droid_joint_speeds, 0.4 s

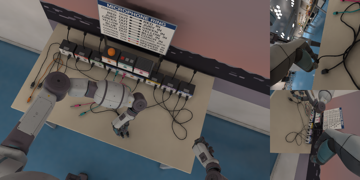R joints 43 112 -62 124 130 0 -99, 502 -560 274, 62 -35 -71, 49 87 0, 21, tips 21 29 153, 22 86 155, 9 54 93. L joints 86 7 -107 79 -58 98 16, 438 -119 58, -45 -27 -85, 69 -71 -14, 2, tips 18 -41 153, 24 -71 155, 9 -56 78. Torso joints 545. Base. Camera 218 -181 1477, 34 5 -94, 34 -94 7

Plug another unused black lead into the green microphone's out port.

[-0.01, 0.00, 0.01, 0.00, 0.00, 0.00, 0.00, 0.82, 0.000, 0.000, 0.000, 0.000, 0.000, 0.000, 0.000, 0.000, 0.000, -0.08, 0.31, 0.18, 0.20, 0.08, -0.36, 0.47, 1.00, -0.003, 0.008, 0.004, -0.003, -0.005, 0.003, 0.000, 0.000, 0.000, 0.001, 0.000, 0.000, 0.000]
